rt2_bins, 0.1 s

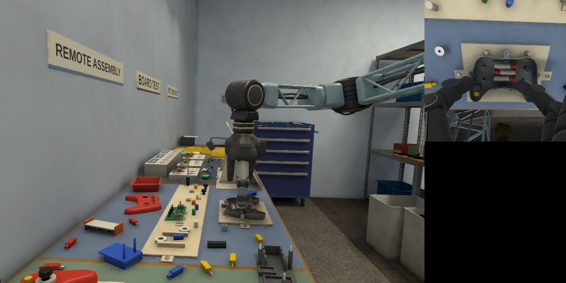R 490 -380 868, -1 -2 -100, -31 -95 2, 70, tips 0 -48 174, 30 122 159, 0 44 175, -30 122 159. Camera 775 347 1103, -26 -96 -11, -97 26 3

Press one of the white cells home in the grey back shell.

0 128 134 127 128 128 128 112 128 128 128 128 128 128 128 128 128 128 128 128
